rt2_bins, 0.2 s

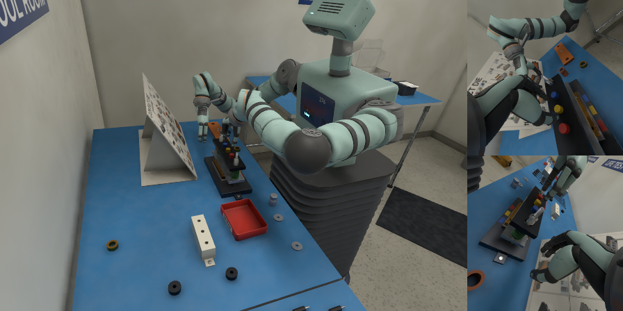R 447 -195 99, 1 0 -100, 32 95 0, 38, tips 13 14 104, 18 65 106, 3 64 106. L 394 -57 150, 0 -1 -100, -26 97 -1, 18, tips 12 -17 105, 12 -60 105, 5 -36 61. Base. Camera 697 722 619, -32 -78 -53, -94 34 7

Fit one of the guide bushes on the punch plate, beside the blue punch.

0 128 128 128 128 128 128 134 128 128 128 128 128 128 128 128 128 128 128 142 128 128 128 206 128 128 128 128 128 128 128 128 128 128 128 128
